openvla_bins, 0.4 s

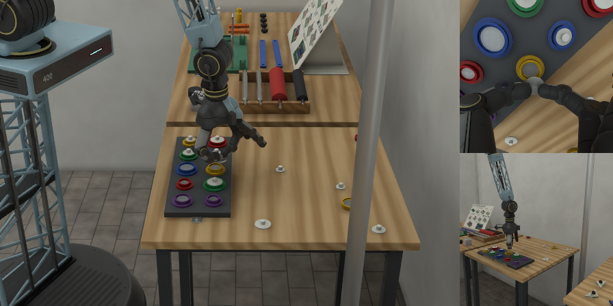R -23 10 1770, 6 85 52, 77 -37 52, 8, tips 0 -19 158, 30 117 163, 0 12 160, -30 116 164. Camera 934, 0 -87 -49

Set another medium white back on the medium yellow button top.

119 137 138 128 128 128 7 128 128 128 128 128 128 128 128 128 128 128 128
